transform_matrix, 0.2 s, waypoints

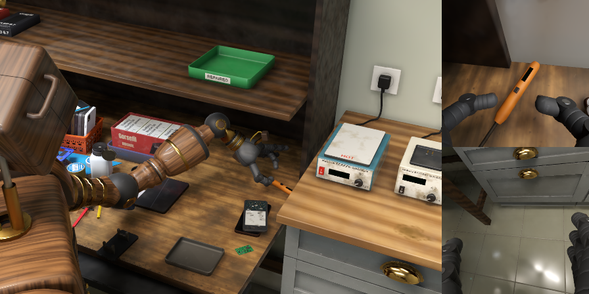R 659 -326 660, 31 68 -67, 82 -54 -17, 126, tips 0 -75 145, 23 74 147, 0 74 147, -23 74 147. L 769 462 802, 68 -37 -64, -60 -78 -18, 40, tips 0 31 129, 23 -101 130, 0 -27 130, -23 -101 130. Camera 138 -835 1746, 28 81 -51, 95 -32 1
right matrix: 0.476 0.824 0.308 0.659 0.497 -0.541 0.679 -0.326 0.726 -0.170 -0.666 0.660; gripper: 0.126; thumb: 0.000 -0.075 0.145; index: 0.023 0.074 0.147; middle: 0.000 0.074 0.147; ring: -0.023 0.074 0.147
left matrix: 0.434 -0.596 0.676 0.769 -0.499 -0.784 -0.371 0.462 0.751 -0.177 -0.637 0.802; gripper: 0.040; thumb: 0.000 0.031 0.129; index: 0.023 -0.101 0.130; middle: 0.000 -0.027 0.130; ring: -0.023 -0.101 0.130

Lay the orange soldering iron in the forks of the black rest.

right matrix: 0.475 0.824 0.307 0.659 0.497 -0.540 0.679 -0.326 0.726 -0.170 -0.666 0.659
left matrix: 0.384 -0.686 0.618 0.782 -0.563 -0.704 -0.433 0.459 0.732 -0.181 -0.657 0.794; gripper: 0.034; thumb: 0.000 0.026 0.128; index: 0.023 -0.102 0.130; middle: 0.000 -0.022 0.128; ring: -0.023 -0.102 0.130
